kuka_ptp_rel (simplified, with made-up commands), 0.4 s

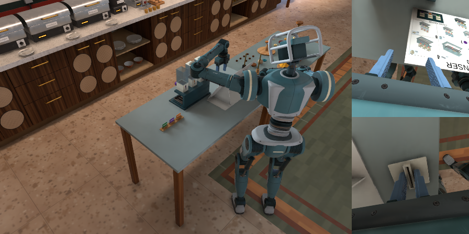R joints 74 3 -104 55 84 -68 -86, 524 -9 25, 1 0 -100, -62 -78 0, 17. L joints 104 70 -89 110 100 -101 86, 403 337 320, -1 0 -100, 71 -71 -1, 67. Torso joints 442. Base. Camera -1303 545 1362, 75 6 -66, 5 -100 -2

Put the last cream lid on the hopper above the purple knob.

R: PTP_REL {A1 0.31, A2 0.22, A3 0.13, A4 0.54, A5 0.03, A6 -0.28, A7 0.24}
R: GRIP(7.5)
